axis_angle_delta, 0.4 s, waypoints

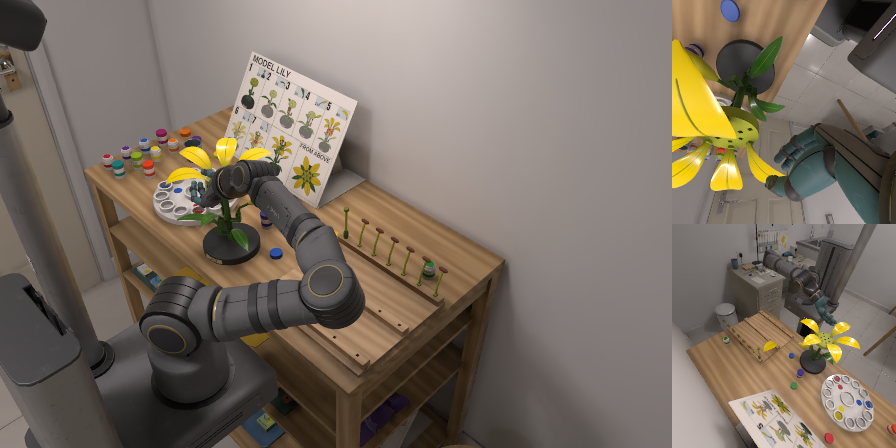R 314 301 248, 25 97 -3, -53 11 -84, 18, tips 13 25 104, 18 55 106, 3 55 105. Base. Camera -238 -669 1022, 54 55 -64, 71 -70 0

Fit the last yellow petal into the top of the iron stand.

position: 3.2 -0.3 4.7; rotation: 0.03 -0.98 -0.19 13.5; gripper: 1.7; thumb: 0.0 0.0 0.0; index: 0.0 -0.1 0.0; middle: 0.0 0.0 0.0
base: 0.0 0.0 0.0
